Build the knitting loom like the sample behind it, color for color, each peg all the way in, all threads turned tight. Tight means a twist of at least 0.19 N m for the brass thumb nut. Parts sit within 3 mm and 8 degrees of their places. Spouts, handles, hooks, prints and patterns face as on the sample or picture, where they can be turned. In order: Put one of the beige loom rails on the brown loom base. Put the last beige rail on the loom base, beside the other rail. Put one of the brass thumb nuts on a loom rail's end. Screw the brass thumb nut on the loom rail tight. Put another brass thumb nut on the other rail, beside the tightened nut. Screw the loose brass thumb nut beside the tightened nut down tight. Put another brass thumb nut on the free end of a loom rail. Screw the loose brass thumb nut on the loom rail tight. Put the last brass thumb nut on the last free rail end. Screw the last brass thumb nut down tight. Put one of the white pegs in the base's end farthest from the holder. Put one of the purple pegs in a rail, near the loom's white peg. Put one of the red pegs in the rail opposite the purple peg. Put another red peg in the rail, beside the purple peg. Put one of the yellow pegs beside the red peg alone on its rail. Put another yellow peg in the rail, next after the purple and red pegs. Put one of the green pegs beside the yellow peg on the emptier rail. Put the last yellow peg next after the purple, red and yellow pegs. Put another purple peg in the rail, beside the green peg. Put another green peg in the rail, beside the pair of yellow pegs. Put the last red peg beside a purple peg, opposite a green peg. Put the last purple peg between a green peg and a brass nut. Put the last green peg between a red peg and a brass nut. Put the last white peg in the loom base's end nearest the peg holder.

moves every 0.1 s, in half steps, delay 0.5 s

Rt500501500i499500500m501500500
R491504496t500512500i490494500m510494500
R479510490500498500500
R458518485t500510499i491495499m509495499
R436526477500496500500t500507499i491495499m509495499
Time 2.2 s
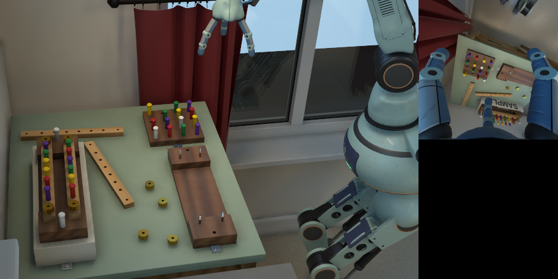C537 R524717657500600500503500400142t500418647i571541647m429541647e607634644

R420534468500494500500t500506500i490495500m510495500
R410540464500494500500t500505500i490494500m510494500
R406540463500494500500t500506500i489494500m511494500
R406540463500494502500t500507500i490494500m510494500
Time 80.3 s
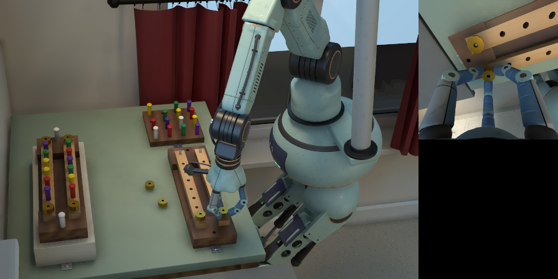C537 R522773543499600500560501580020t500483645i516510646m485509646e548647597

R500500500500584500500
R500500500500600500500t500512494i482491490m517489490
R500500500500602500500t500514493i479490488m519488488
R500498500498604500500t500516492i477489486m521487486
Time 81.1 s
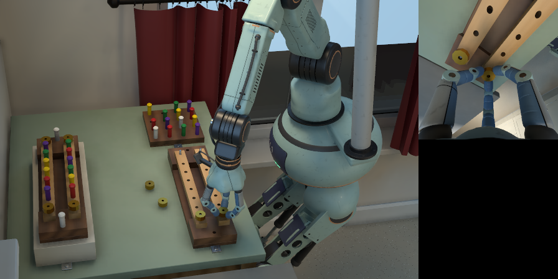C537 R522773543499600500597501523019t500483645i516509646m485509645e548647597

R500498498500602500500
R500500498498604500500
R500500498498604500500
R500498498500606498500
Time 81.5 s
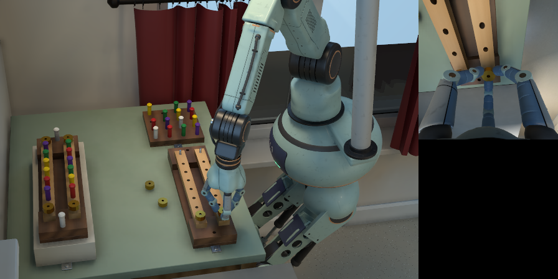C537 R522773543499600500590500457019t500483645i516509646m485509645e548647597

R498498498500602498500
R498500498498604500500
R500498498498604502500
R500498498500604500500
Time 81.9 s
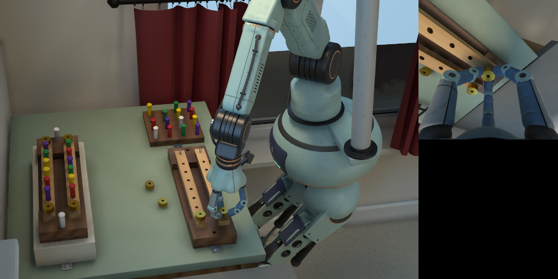C537 R523773543499600500525500403019t500483645i516509645m485509645e548647597

R498500498500604500500
R498498500500604500500
R500498500498604500500i477491487m521488487
R500500500498602500500
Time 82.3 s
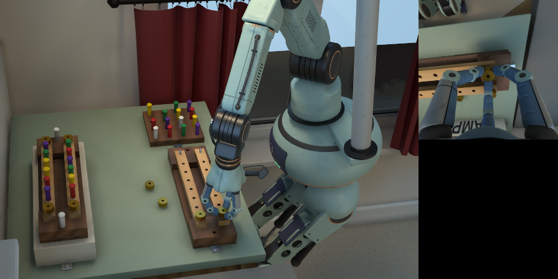C537 R523773543500600499450499413019t500483645i516509645m485509645e548647597

R498500500500604500500
R498500500500602500500
R500498500500604500500
R500498500500604500500
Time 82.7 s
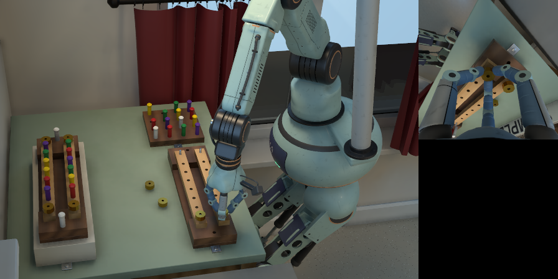C537 R523773543500600500404500473019t500483645i515509645m485509645e548647597

R500500500500606500500
R500500500500604500500
R500500500500604500500
R500498500500594500500t500508496i488494494m512493494
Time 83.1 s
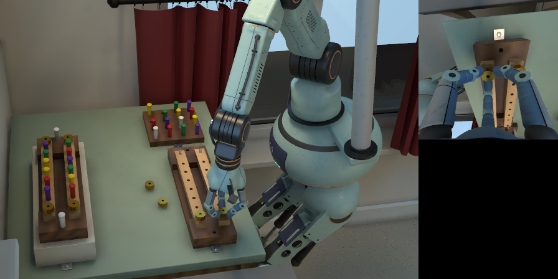C537 R522773543500600500412500547019t500483645i515509645m485509645e548647597

R500498500500576500500t500499500i499500500m500499500
R500500500500548500500t500498500i502501500m498501500
R500500500500520500500t500496500i503502500m497502500
R500500500500494500500t500493501i505503500m494503500
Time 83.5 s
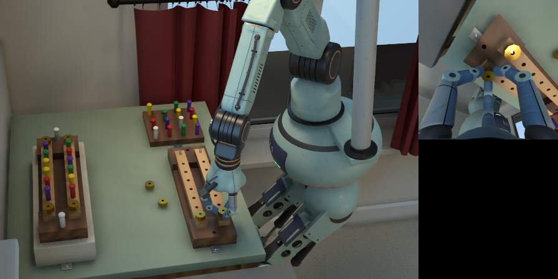C537 R522773543500600500470500595019t500483645i515510645m485509646e548647597

R500498500500468500500i506503500m494503500
R500498500500442500500
R500500500500418500500t500498500
R500500500500402500500
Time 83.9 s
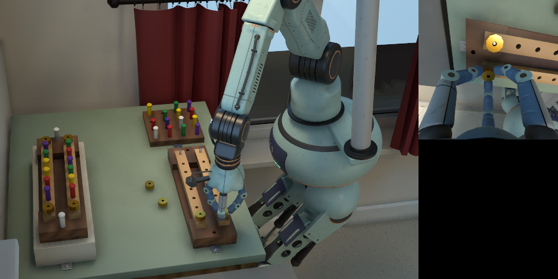C537 R522773543500600500517500599024t500481645i517510646m483510646e548647597

R500500500500396500500t500499500
R500498500500396500500
R500498500500398500500
R500500500500398500500
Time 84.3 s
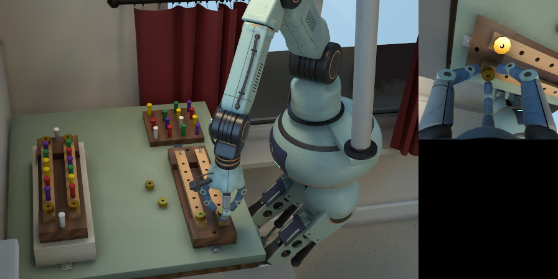C537 R522772543500600500487500599036t500475646i523513646m477513646e548647597

R500500500500398500500
R500500500500398500500
R500500500500398500500
R500500500500394500500
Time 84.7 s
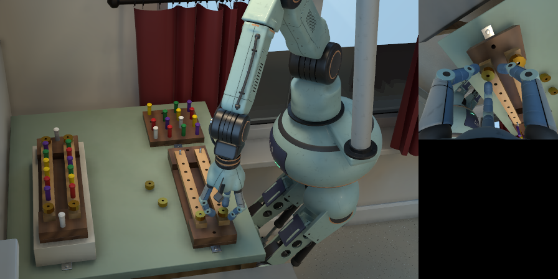C537 R522772543500600500421500562038t500474646i523514646m477513646e548647597

R500500500500396500500
R500500500500396500500
R500500500500396500500
R500500500500396500500
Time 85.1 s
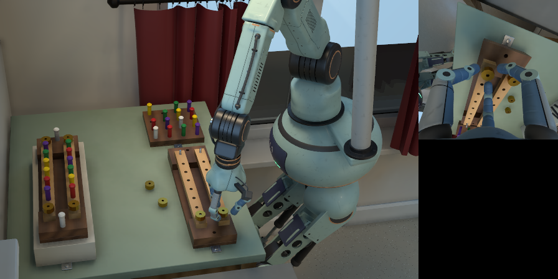C537 R522772543500600500401500490038t500474646i523514646m476513646e548647597

R500500500500398500500
R500500500500396500500
R500500500500398502500
R500500500500398502500
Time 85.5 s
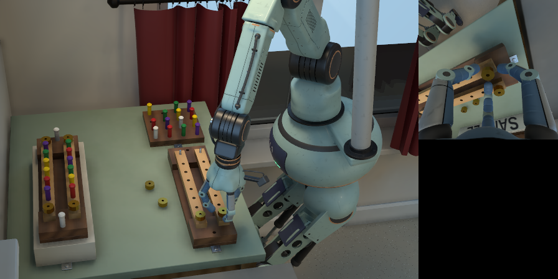C537 R522772543500600499437499423038t500474646i523514646m476513646e548647597

R500500500500396500500
R500502500502396500500
R500502500500394500500
R500500500500394500500
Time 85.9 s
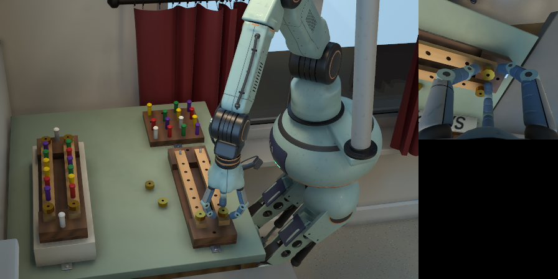C537 R522772543500600499508499400038t500474646i523514646m476513646e548647597

R500500500500398500500
R500502500500398502500
R500502500500396502500
R500500500500396500500t500510500i491494500m509495500
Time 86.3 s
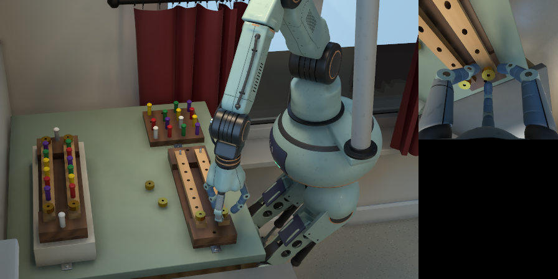C537 R522772543500600500576500435038t500474646i523514646m476513646e548647597

R500500500500398500500t500504499i495497499m505497499
R500500500500408500500t500503500i498499500m502499500
R500500500500426500500t500504500i496498500m504498500
R500500500500452500500t500503501i497498501m503499501
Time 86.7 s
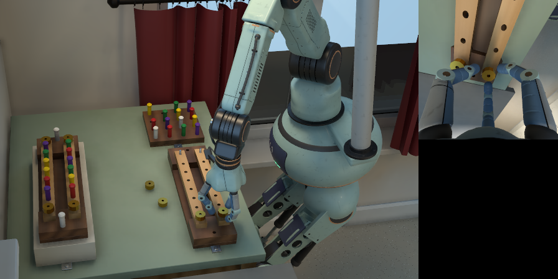C537 R522773543499600499600501507038t500474646i523514646m476513646e548647597

R500500500500478500500t500504500m503498500
Rt500503499i497498499m503498499
Rt500510495i488493493m512493493
Rt500517491i479488487m521489487
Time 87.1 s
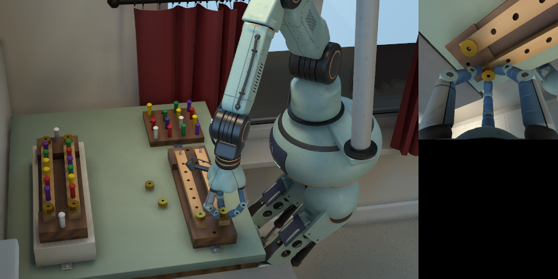C537 R522773543500600499571501570027t500479646i519511646m481511646e548647597

R500500500500512500500t500519490i477487485m523487485
R500500500500532500500m522488486
R500498500500558500500t500517491
R500498500500582500500
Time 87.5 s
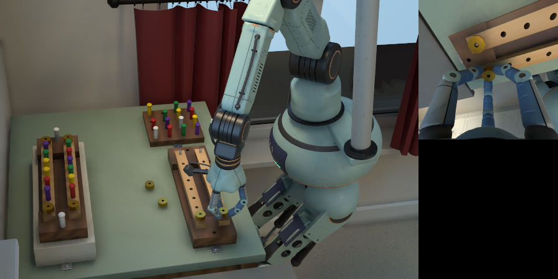C537 R522773543500600499559501580022t500481647i517510647m483509647e548647597

R500500500500598500500
R500498500500604500500
R500498500500606500500
R500500500500604500500
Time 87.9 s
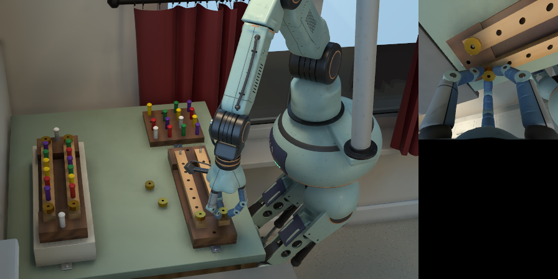C537 R522773543500600499572501570019t500483646i515509646m485508645e548647597

R502498500500604500500
R502498500500604500500
R500500498500604500500
R500498498498604500500m521490487
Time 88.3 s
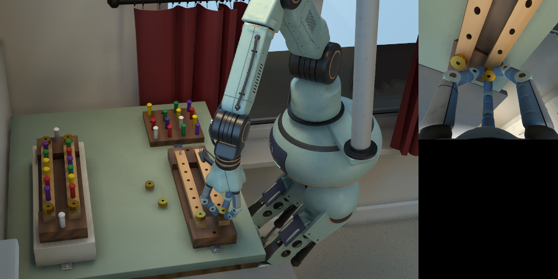C537 R522773543500600500600501504019t500483646i516509646m485508645e548647597

R500498498498604500500
R500500498500604500500
R500498498500602500500
R500498498498602500500
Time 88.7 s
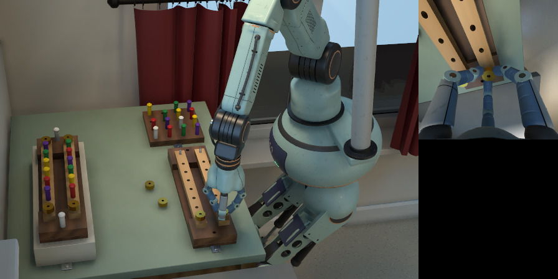C537 R522773543499600500574500433019t500483646i516509646m485508645e548647597

R500500498498604500500
R500498498500604500500
R500498496500602500500
R500500496498602500500
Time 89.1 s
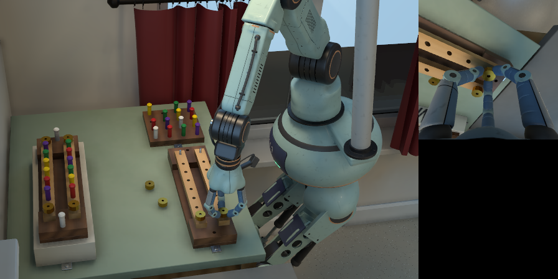C537 R522773543499600500506500400019t500483646i516508646m485508645e548647597

R500498498498604500500
R498498498500604500500
R498500498500604500500
R498498498498604500500
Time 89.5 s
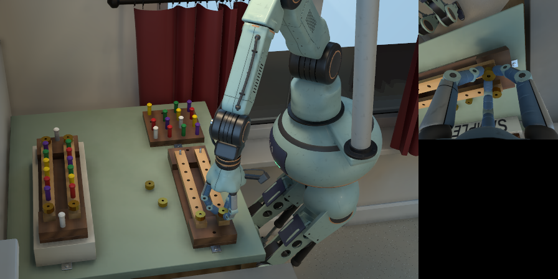C537 R523773543500600500435500424019t500483646i516508646m485508645e548647597

R498498498498606500500
R498498498500604500500
R498498498500604500500
R498500498500604500500
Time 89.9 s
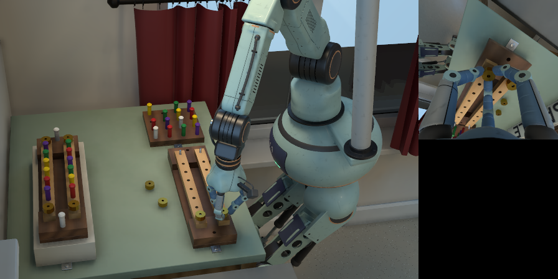C537 R523773543500600500400500491019t500483646i515508646m485508645e548647597

R498498498500604500500
R498498500500604500500
R498498500500594500500t500509496i488493494m511495495
R498498500500574500500t500499500i499500500m500499500
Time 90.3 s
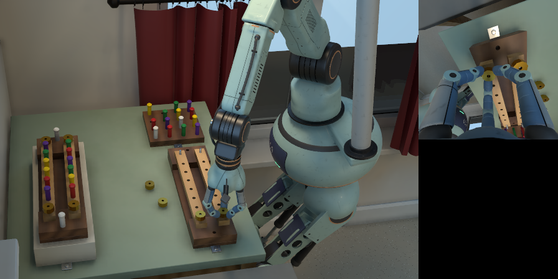C537 R523773543500600500417500556019t500483646i516508646m485508645e548647597

R498498500500546500500t500498500i502501500m498501500
R500500500500520500500t500496500i503502500m497501500
R500500500500494500500t500493500i506504500m494503500
R500500500500468502500t500493500i506504500m494504500
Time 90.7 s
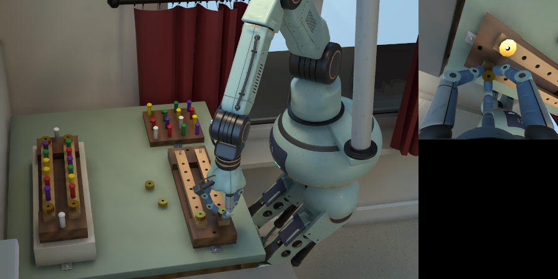C537 R523773543500600499489501599019t500483646i515509646m485508645e548647597

R500498500500442502500m496503500
R500498500500418500500
R500500500502404500500
R500500500502398500500
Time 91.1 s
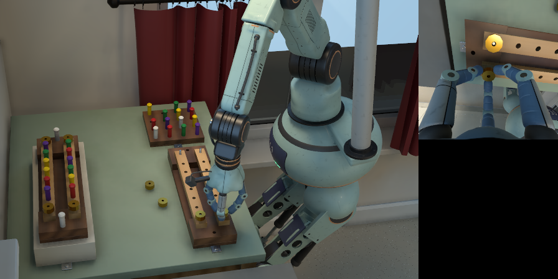C537 R522773543500600499517501598026t500479646i518510646m482510646e548647597

R500500500500396500500
R500498502500396500500
R500498502500394500500
R500500500500398500500
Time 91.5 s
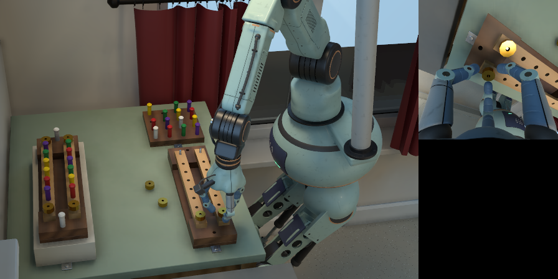C537 R522772543499600499469501595038t500473646i523513646m477513646e548647597

R500502498500398500500
R500500500500396500500
R500500500500396500500
R500500500500398500500
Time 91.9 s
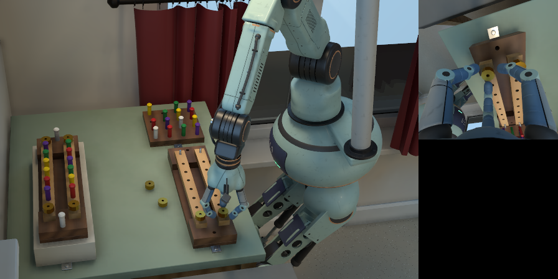C537 R522772543499600500411500546038t500473646i523513646m477513646e548647597

R500500500502396500500
R500500500502394500500
R500500500500396500500
R500500500500396500500
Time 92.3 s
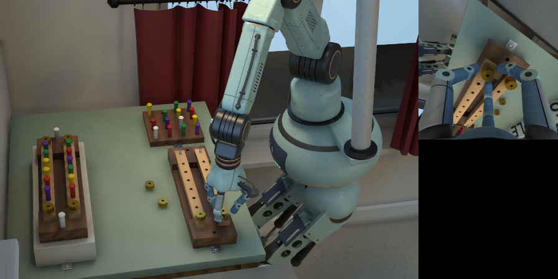C537 R522772543499600499404499471038t500473646i523513646m477513646e548647597

R500500500500396500500
R500500500500398500500
R500500500500398500500
R500500500500396500500
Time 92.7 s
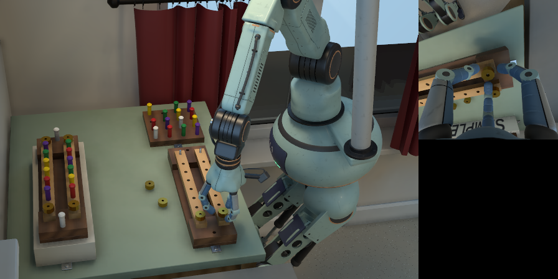C537 R522772543500600500452500412038t500473646i523513646m477513646e548647597

R500502500500396500500
R500502500500398502500
R500500500500396502500
R500500500500396500500
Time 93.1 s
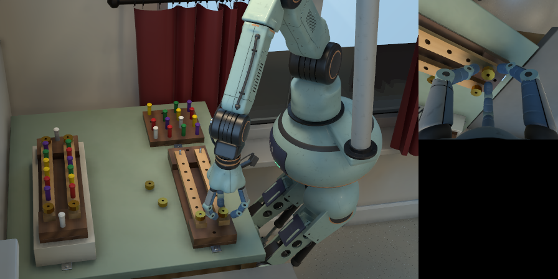C537 R522772543500600500527500404038t500473646i523513646m477513646e548647597

R500500500500398500500
R500502500500396500500
R500502500500396500500t500511500i490495500m509495500
R500500500500398500500t500503499i495497498m505497498
